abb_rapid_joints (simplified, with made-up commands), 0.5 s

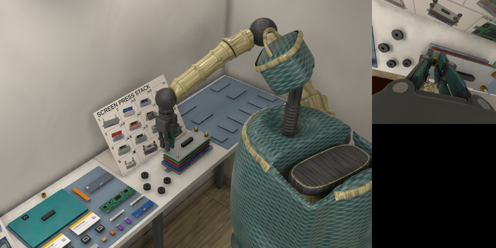R joints 114 12 66 112 107 65 73, 578 139 110, 0 0 -100, 31 -95 0, 13. Torso joints 645. Base. Camera -717 854 1306, 68 -43 -59, -52 -85 1
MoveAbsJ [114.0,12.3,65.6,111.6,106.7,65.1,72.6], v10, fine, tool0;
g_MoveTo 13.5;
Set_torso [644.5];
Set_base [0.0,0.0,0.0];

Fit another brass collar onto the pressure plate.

MoveAbsJ [113.4,12.5,65.3,111.8,106.1,64.2,72.8], v20, fine, tool0;
g_MoveTo 7.8;
